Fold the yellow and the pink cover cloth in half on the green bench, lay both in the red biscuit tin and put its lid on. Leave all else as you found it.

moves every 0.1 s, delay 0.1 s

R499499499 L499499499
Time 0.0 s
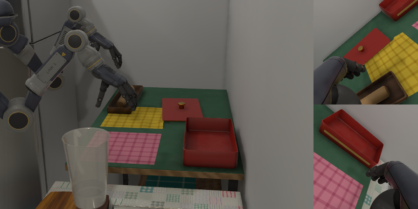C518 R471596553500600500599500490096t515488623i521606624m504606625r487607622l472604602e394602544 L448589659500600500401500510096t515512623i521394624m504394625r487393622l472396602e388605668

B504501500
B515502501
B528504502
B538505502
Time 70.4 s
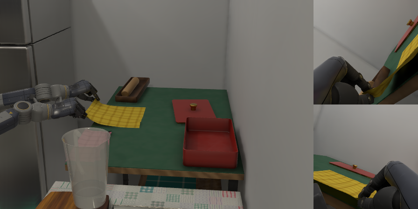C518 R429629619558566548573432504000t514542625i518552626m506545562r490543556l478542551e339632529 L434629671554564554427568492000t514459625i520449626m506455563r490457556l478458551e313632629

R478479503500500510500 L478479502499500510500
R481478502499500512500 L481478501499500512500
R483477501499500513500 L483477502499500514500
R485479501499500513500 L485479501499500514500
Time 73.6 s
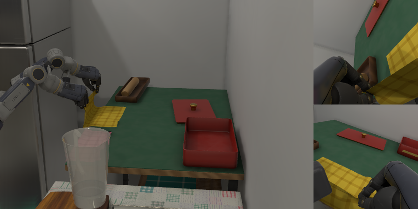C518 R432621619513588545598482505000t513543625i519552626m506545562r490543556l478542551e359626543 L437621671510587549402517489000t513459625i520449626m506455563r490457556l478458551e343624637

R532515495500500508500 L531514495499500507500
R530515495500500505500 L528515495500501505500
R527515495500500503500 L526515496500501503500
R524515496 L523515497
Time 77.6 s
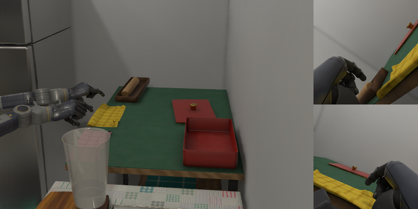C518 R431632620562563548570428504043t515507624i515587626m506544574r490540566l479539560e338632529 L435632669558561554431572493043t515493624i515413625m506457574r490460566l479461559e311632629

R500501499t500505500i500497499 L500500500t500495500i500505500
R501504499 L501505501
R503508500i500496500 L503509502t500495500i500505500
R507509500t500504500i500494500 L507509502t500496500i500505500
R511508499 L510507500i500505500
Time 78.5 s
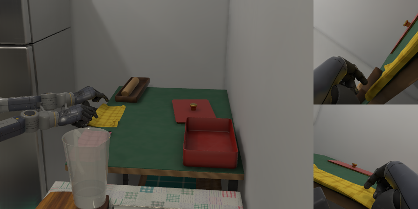C518 R437637620562563548570429504030t515515624i515577625m506544574r490540566l479539560e341632531 L442637670557561554431572492029t515485624i515424625m506457574r490460566l479461559e317632630

R504499499t500504500i500496500 L504499499t500496500i500505500
R499497500t500504500i500496500 L499497499t500496500i500505500
R497496500t500504500i500496500 L497496499t500496500i500505500
R496497499t500504500i500496500 L496496499t500496500i500506500
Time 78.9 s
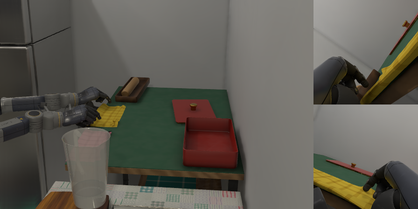C518 R440637619562563548570429504023t515519624i515571625m506544574r490540566l479539560e342632532 L445637670557561554431572492021t515480624i515430626m506457574r490460566l479461559e320632631

R496497499t500504500i500496500 L497497499t500496500i500506500
Rt500504500i500496500 L497498499t500496500i500506500
R498498500t500504500i500496500 L497497500t500496500i501506500
R498497500t500504500i500496500 L498497500t500496500i501506500
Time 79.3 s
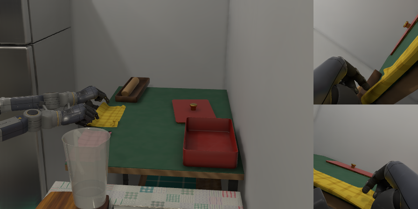C518 R439636619562563548570428504016t515524624i515567625m506544574r490540566l479539560e342632532 L444636670557561554431572492014t515475624i515437626m506457574r490460566l479461559e319632630

Rt500504500i500495500 L499497499t500496500i501506500
R500498499t500505500i500495500 L500498499t500495500i501506500
Rt500505500i500495500 L501498499t500495500i501506500
Rt500504500i501495500 L500499499t500495500i501506499
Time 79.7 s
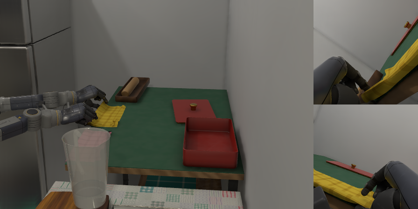C518 R439636619562563548570429504009t515529624i516561625m506544574r490540566l479539560e342632532 L444635670557561554431572493005t515470624i516444626m506457574r490460566l479461559e319632630

R499500499t500505500i501495500 L498500499t499495500i500506498
R498501499t499500500i501495500 L497501499t499495500i500505498
R498501499i500495500 L498501499t500495500
R498501499i500495500 Lt500494500i500502500
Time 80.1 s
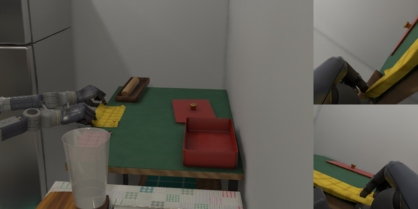C518 R439636619562563548570428504002t516532625i517555626m506544574r490540566l479539560e341632531 L443636670557561554431572492000t515465625i517450625m506457574r490460566l479461559e319632630

R498500499i501495499 Lt500493500
R498498500i501494499 L499498500t500492499
R499495500t501507499i501496499l500500499 L498495500t501490499i501504499
R499492500t501513497i501493497m500500497r500500498l500500498 L499492500t501492499i501502500
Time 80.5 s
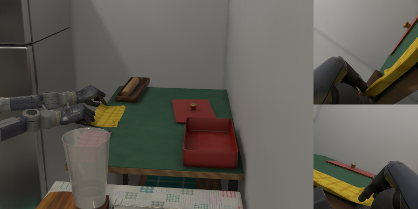C518 R438636619562563548570429504000t515531625i517548625m506544574r490540566l479539560e341632531 L443636670557561554431572492000t514462626i517449626m506457574r490460566l479461559e318632630

R500489499t501515496i501490496r500500497l501500497 L500489499t501490497i501507498m500500499
R500489499m500500497r500500497 L500488499t502486495i502512496m500500497r500500497l500500498
R500493499m500500497r500500497l501501497 L500492499t502482494i503516494
Rt501515496i502489495m500500497r500500497 Lm500500497r500500497l501500497
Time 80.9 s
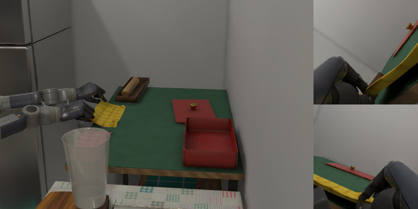C518 R439632619562563548570429504000t515533625i517547624m506544571r490540563l479539557e342632532 L443632670557561554431572492000t514461626i517448626m506457573r490460565l479461559e319632630

Rm500500497r500500497l500500498 L499499500i500515494m500500497r500500497
Rm500500497r500500497l500500498 Lm500500497l501499498
Rm500500497l500500498 Lm500500497r500500497l500500498
Rt502514496m500500497r500501497l500501498 Lm500500497r500500497l500500498
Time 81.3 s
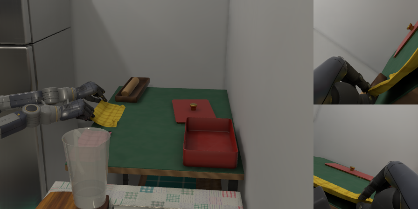C518 R439631619562563548570429504000t514535625i517549625m506544568r490540560l479539554e342632532 L443631670557561554431572492000t514461626i518448626m506456569r491460561l479460556e319632631

Rm500500497l500501498 Lm500500497l500500498
Lm500500497r499499498l500499498
Rm500501498r499501499l500501499 Lm500500497r499499498l500499498
Rl500501499 Lm500499498
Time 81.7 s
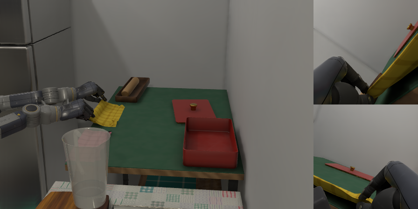C518 R439631619562563548570428504000t514535625i517549625m506544564r491541557l479541552e342632532 L443631670557561554431572492000t513461626i517448626m506456565r491460558l479460553e319632631

Rr499501499 Lr500499499l500499499
Rr500502499 Lm500499499l500499499
Lr500498499
hold
hold
Lr500499499
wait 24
R500497499 L499497499
R501489498498501501500 L499489498497503501500
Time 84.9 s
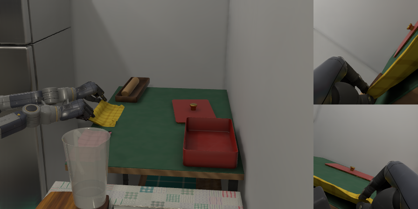C518 R439631619562563548570428504000t515535625i517549625m506545563r490543556l478542551e342632532 L443631670557561554431572492000t513461626i517448626m506455563r490457556l478458551e319632631

R502480497495502503500 L499481496495506503500
R502476497494502504500 L500477495494508504500
R504474494493502504500 L500473491492509504500
R506470489491503505500 L501469486490511505500e515496517
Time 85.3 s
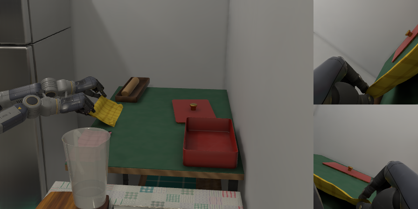C518 R440625618560568542573431506000t514535625i517549625m506545563r490543556l478542551e344631534 L444625668559567546428569493000t513461626i517448626m506455563r490457556l478458551e321632632

R508469484490503505500 L502469480490512506500
R511472480491502505500 L501472476491511506500
R513475475491502504500 L502475471491510505500
R514478471492502504500 L503478470492508505500
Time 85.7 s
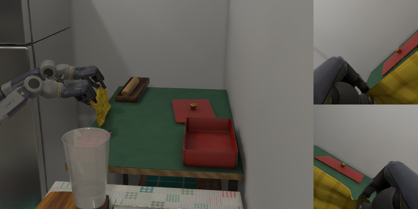C518 R444612611556577530578438512000t515535625i517549625m506545563r490543556l478542551e352629538 L444612659559576526422562496000t513461626i517448626m506455563r490457556l478458551e328630639

R514481469493501503500 L503481468493507504500
R515483468494501502500e518494497 L503483467493506504500
R516486466494501502500 L503485467494505503500
R517488464495501502500 L504487466495505503500
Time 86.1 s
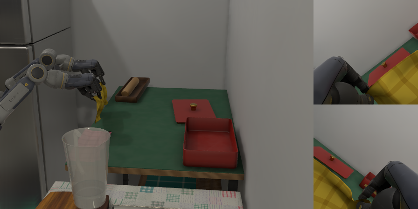C518 R450604598553582520581444517000t515535625i517549625m506545563r490543556l478542551e359627539 L446604645556582510417556498000t513461626i517448626m506455563r490457556l478458551e337626641

R517491464495501502500 L504490464496504503500
R517492464496501501500 L503493465496504502500
R511495475498500501500 L502496476
L500498491
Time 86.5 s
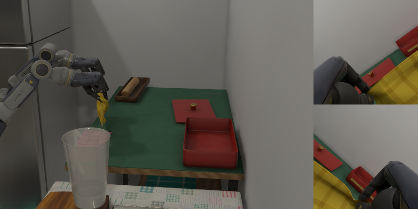C518 R459600582551585513582447520000t515535625i517549625m506545563r490543556l478542551e365625536 L448600629553585501415553500000t513461626i517448626m506455563r490457556l478458551e343624640

R499499499
hold
R499500500 L499499501
hold
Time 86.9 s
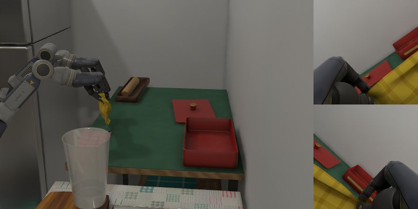C518 R460600579551585513583448521000t515535625i517549625m506545563r490543556l478542551e366624536 L449600627553585500415553500000t513461626i517448626m506455563r490457556l478458551e344623639

hold
R499500500
hold
hold
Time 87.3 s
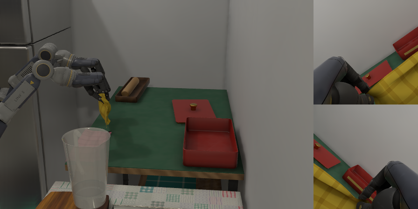C518 R460600579551585513583448521000t515535625i517549625m506545563r490543556l478542551e366625536 L449600627553585500415553500000t513461626i517448626m506455563r490457556l478458551e344623639

hold
hold
hold
hold
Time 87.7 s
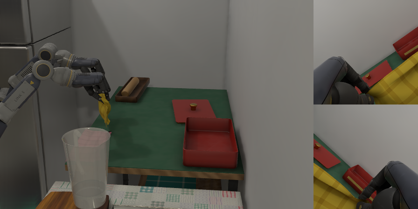C518 R460600579551585513583448521000t515535625i517549625m506545563r490543556l478542551e366625536 L449600627553585500415553500000t513461626i517448626m506455563r490457556l478458551e344623639

hold
hold
hold
hold
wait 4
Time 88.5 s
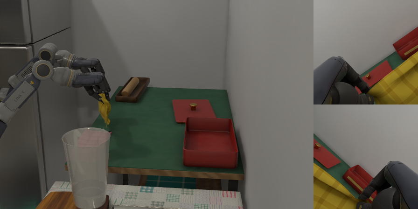C518 R460600579551585513583448521000t515535625i517549625m506545563r490543556l478542551e366625536 L449600627553585500415553500000t513461626i517448626m506455563r490457556l478458551e344623639

hold
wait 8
B504501497
B513502490
B523502483
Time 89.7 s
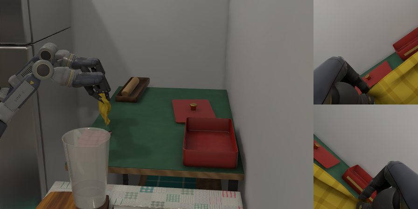C518 R460600579551585513583447520000t515535625i517549625m506545563r490543556l478542551e366625536 L450599626553585500415553501000t513461626i517448626m506455563r490457556l478458551e345623639

B533503477
B540504471
B546505467
B551505464
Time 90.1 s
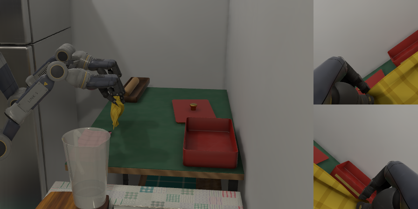C518 R476600571551585509584448514000t515535625i517549625m506545563r490543556l478542551e376624536 L469600620552585496415553508000t513461626i517448626m506455563r490457556l478458551e362623640

B554505461
B554505460
R499500499 B552505462
B549504464
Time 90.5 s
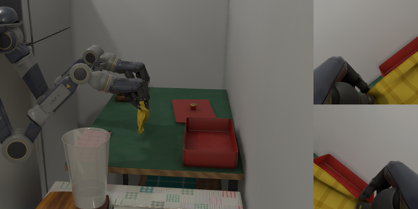C518 R497600558552585503585448504000t515535625i517549625m506545563r490543556l478542551e394625534 L496600607551585489417553518000t513461626i517448626m506455563r490457556l478458551e392623640

B544504468
L497498499500500500500 B538504473
B530503478
L498498500 B521502484
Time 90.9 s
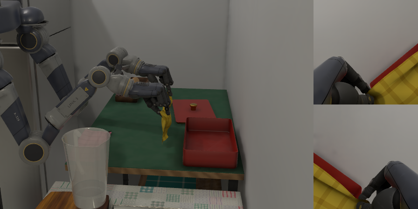C518 R513600545552585498585448496000t514535625i517549625m506545563r490543556l478542551e408625531 L516600594550585485419552525000t513461626i517448626m506455563r490457556l478458551e417623636

B511501492
hold
hold
hold
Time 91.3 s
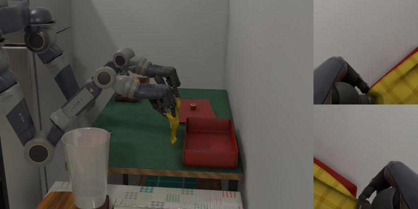C518 R516600542552585497585448494000t514535625i517549625m506545563r490543556l478542551e413625530 L520599590550585484419552527000t513461626i517448626m506455563r490457556l478458551e425623635

hold
hold
hold
R498499500 L498499500
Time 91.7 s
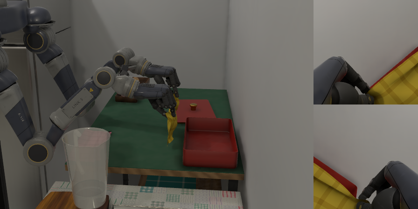C518 R516600542552585497585448494000t515535625i517549625m506545563r490543556l478542551e413625530 L520600590550585484419552527000t513461626i517448626m506455563r490457556l478458551e425623635

hold
hold
hold
hold
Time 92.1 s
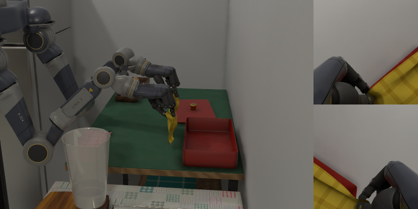C518 R515600542552585497585448494000t514535625i517549625m506545563r490543556l478542551e413625530 L520600590550585484419553527000t513461626i517448626m506455563r490457556l478458551e425623635

hold
hold
hold
hold
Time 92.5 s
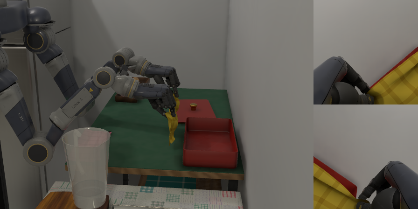C518 R515600542552585497585448494000t515535625i517549625m506545563r490543556l478542551e413625530 L520600590550585484419552527000t513461626i517448626m506455563r490457556l478458551e425623635

hold
hold
hold
hold
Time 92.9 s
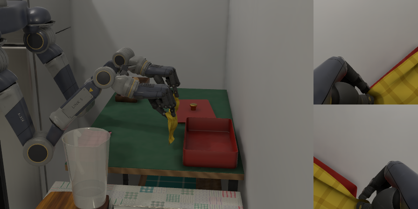C518 R516600542552585497585448494000t514535625i517549625m506545563r490543556l478542551e413625530 L520600590550585484419552527000t513461626i517448626m506455563r490457556l478458551e425623635

hold
R506512500500501501500 L506512500500501501500
R514523499500503502500 L514525500501503502500
R520526499500504502500 L520527500501504502500
R523522498500504502500 L523523498500504502500
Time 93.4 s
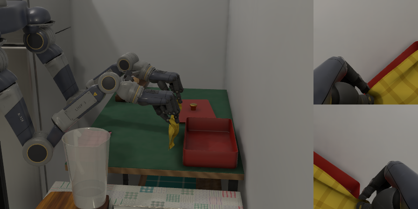C518 R520607541550586495586450491000t515535625i517549625m506545563r490543556l478542551e412625530 L524607590547586483419550530000t513461626i517448626m506455563r490457556l478458551e424624635

R526518498500504502500 L527518498501504502500
R529513497500505502500 L530513498501504502500
R531511497500505503500 L531511497501504502500
R531511497501504503500 L531511497501504502500
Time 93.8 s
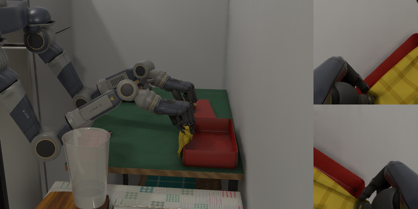C518 R532615540546588492587453485000t515535625i517549625m506545563r490543556l478542551e418622531 L537615589543588481419547536000t513461626i517448626m506455563r490457556l478458551e430620636

R530511497501503502500 L530511497501504502500
R528511497501503502500 L528511497501503502500
R526513497500502502500 L526512497501502502500
R523515497500501502500 L523514497501501502500
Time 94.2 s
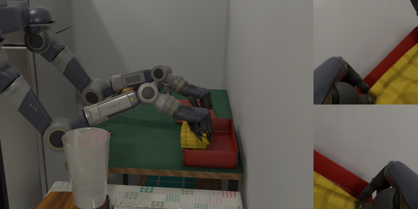C518 R546621539542591491588457481000t515535625i517549625m506545563r490543556l478542551e428614533 L550621588538590480419543541000t513461626i517448626m506455563r490457556l478458551e440612636

R518516497 L518516497501500501500
R514516498501500501500 L514516498501500501500
R511516498501500502500 L511516498501500501500
R508514499 L508513499501500501500
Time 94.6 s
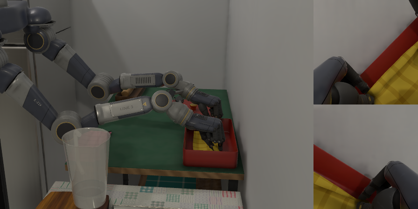C518 R554628538539592491590460480000t515535625i517549625m506545563r490543556l478542551e434609534 L559628587535592482418540542000t513461626i517448626m506455563r490457556l478458551e447605633

R504508500 L504508500
hold
hold
hold
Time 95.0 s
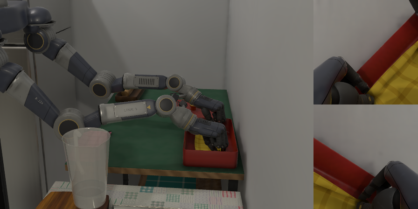C518 R556632538538592491590461480000t515535625i517549625m506545563r490543556l478542551e436606534 L561632587534592482418539542000t513461626i517448626m506455563r490457556l478458551e449602632

hold
hold
R499499499
R499498499
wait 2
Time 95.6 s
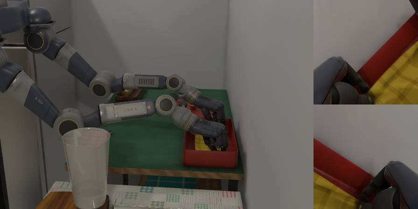C518 R556632538538592491590461480000t515535625i517549625m506545563r490543556l478542551e436606534 L561632587534592482418539542000t513461626i517448626m506455563r490457556l478458551e448603632

R498499500
hold
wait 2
R498498500 L497498500
R497497500t501507498i501495498m500500501r500500501l500500501 L496497500t503486496i502511496m500500501r500500501l500500501
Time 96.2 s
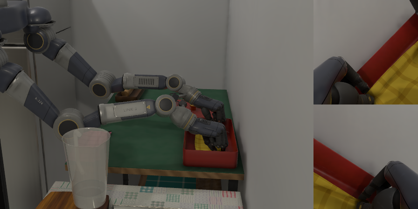C518 R556631538538592491590461480000t515535625i517549625m506545563r490543556l478542551e436607534 L561632587534592482418539542000t513461626i517448626m506455563r490457556l478458551e449603632

R496497500t500489501i498517503m500499506r500499502l501499503 L496497500t502498498i500499499m500501506r500501504l501502503
R496497500t500471500i498532502m500499509r500496506l501498507 L497497500t502509498i498487500m500501509r500503509l501503505
R497497500t500467500i498535501m500501507r500498505l500498505 L497497500t502512498i498484500m500499507r500502505l500501504
R498496500i499529498m500500502r500499504l500499503 L497496500t501513499i498486500m500500503l500501503
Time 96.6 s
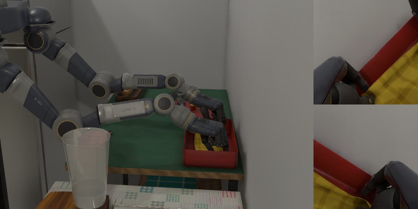C518 R555630538538592491590461480024t515518626i515570628m506544570r490540560l479540556e435607534 L560631587535592482418539542000t515464624i516442625m506456570r490459562l479461555e448603632

R497495500m500500504r500500502l500500502 L497495500t500506500i499494500m500500502r500500502
R497493500500500501500m500499503r500500502 L497492500500500501500i500499500l500500502
R497489500501500502500r500500502 L496488500501500502500i500501500m500500502l500500502
R497484501501500502500r500500502l500500501 L496484500502500502500r500500502
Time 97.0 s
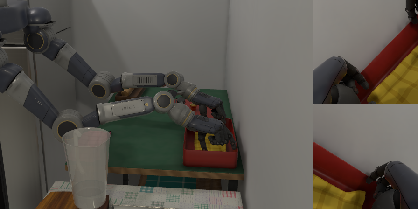C518 R554628538537592491590462480051t515502625i515592625m506544574r490540563l478539558e435607534 L559628587533593482418538542014t515473624i515433626m507456573r490460564l478461557e448603633

R495479500501500504500r500500502 L494478501502500503500l501500502
R492474501501500505500 L491472501502500504500m500500501
R485472502501500504500r500500501l501500501 L485471504503499505500
R477476503501499503500 L477474508503498505500
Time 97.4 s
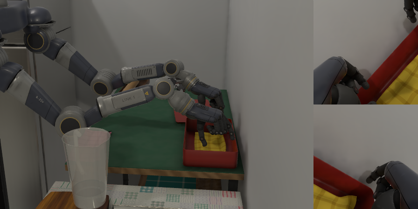C518 R551619539532595493592467479051t515502625i515592625m506544574r490540566l478539559e437605534 L556618588529595485416532543013t515473624i515433626m507456574r490460566l479461560e450601633

R466487506500496500500 L472482518502495504500
R458497508499493495500 L470490529501493503500
R454503510498491491500 L472494536501491503500
R453504510498490489500 L474496538501491502500
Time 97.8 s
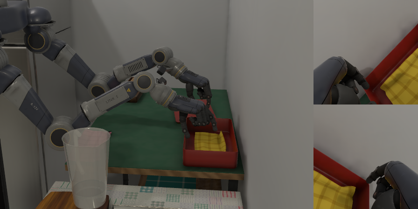C518 R536614541536593495592463486051t515502625i515592625m506544574r490540566l479539560e429613533 L544611597525596490411527536013t515473624i515433626m507456574r490460566l479461560e446606637

R455505510499489487500 L475497540500491502500
R458506510499489486500 L475498542500490502500
R461507510500489486500 L475498542501491501500
R462507509501490485500 L475499543501491501500
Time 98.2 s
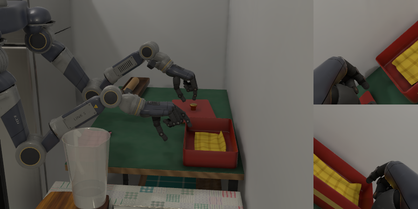C518 R518616546554584501584446502051t515502625i515592625m506544574r490540566l479539560e406627531 L533610615524597494406525523013t515473624i515433626m507456574r490460566l479461560e438613643

R464507508501490485500 L475499543500492502500e484510514
R467507508501491486500 L475499544500493502500
R480504504501495491500 L473499544501494502500
L471500542501496502500
